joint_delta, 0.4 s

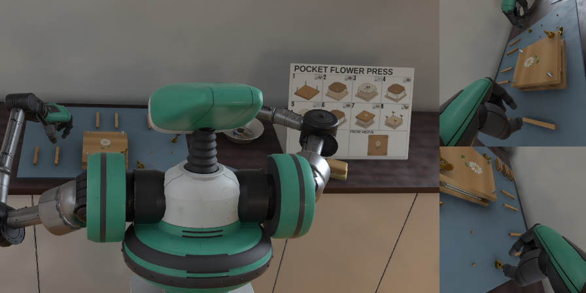R joints 106 33 -93 97 62 -50 19, 630 -8 62, 25 -11 -96, 63 77 8, 7, tips 15 31 124, 15 62 125, 7 43 74, -10 40 66, -21 39 59. L joints 36 52 2 104 77 -79 -42, 569 331 74, 23 3 -97, -60 79 -11, 7, tips 15 -31 124, 16 -62 125, 6 -43 74, -10 -40 66, -22 -39 60. Torso joints 126. Base. Camera -918 218 1184, 78 -19 -60, -15 -98 12

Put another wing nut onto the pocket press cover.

R499506497498492505489500t500500500i500500500r500500499l500500500 L622465424341551470249501t500500500i500499500m500500499r500500501l501500500
